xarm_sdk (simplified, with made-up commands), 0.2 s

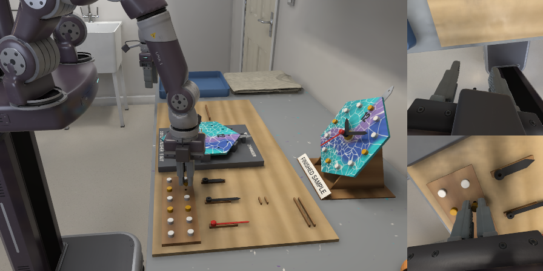R 412 -296 48, 1 0 -100, 98 -20 1, 12. L 314 251 130, 0 0 -100, -29 -96 0, 51. Base. Camera 379 -992 530, 10 88 -46, 99 -11 0
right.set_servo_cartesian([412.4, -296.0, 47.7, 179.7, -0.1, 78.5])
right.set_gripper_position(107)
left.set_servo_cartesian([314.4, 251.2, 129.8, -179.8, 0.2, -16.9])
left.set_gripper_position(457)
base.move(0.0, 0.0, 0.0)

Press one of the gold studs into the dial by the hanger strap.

right.set_servo_cartesian([427.8, -272.8, 69.9, 179.9, -0.1, 78.5])
right.set_gripper_position(3)
left.set_servo_cartesian([314.3, 251.5, 129.8, -179.9, 0.2, -16.9])
base.move(0.2, -0.2, 0.0)
